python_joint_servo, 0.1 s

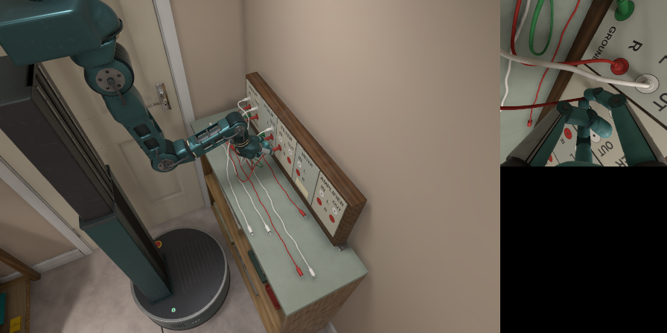R joints 1 2 106 1 -99 -3, 520 -3 978, 77 2 -64, 64 2 77, 16, tips 0 29 105, 8 5 153, -8 5 153. Torso joints 836. Base. Camera 151 -727 1864, 23 59 -77, 92 -39 -2
arm.servo_j([0.022, 0.043, 1.852, 0.011, -1.721, -0.048])
arm.gripper.move(0.016)
arm.move_thumb(0.000, 0.029, 0.105)
arm.move_index(0.008, 0.005, 0.153)
arm.move_middle(-0.008, 0.005, 0.153)
torso.move(0.836)
base.move(0.000, 0.000, 0.000)

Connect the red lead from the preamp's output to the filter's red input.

arm.servo_j([0.021, 0.058, 1.835, 0.010, -1.719, -0.047])
arm.gripper.move(0.020)
arm.move_thumb(0.000, 0.029, 0.106)
arm.move_index(-0.012, -0.006, 0.139)
arm.move_middle(0.011, -0.006, 0.139)
